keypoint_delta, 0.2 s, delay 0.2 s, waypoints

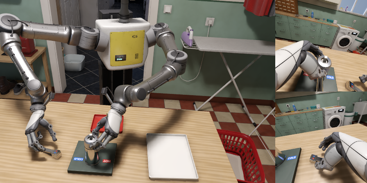R -343 711 702, 57 77 -29, -46 0 -89, 53, tips 13 16 134, 26 85 135, 7 85 135, -11 43 71. L -141 642 656, -68 70 -21, -30 -1 95, 47, tips 13 -17 134, 27 -80 136, 8 -80 135, -11 -46 61. Base. Camera 773, 3 52 85, 100 -6 0

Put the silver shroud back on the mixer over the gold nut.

R500501499498500495501500503t500501500i500501500m500501500r500500500 L498517501506501484498500511t506449481i496528492m498525491r500501501 B500500500
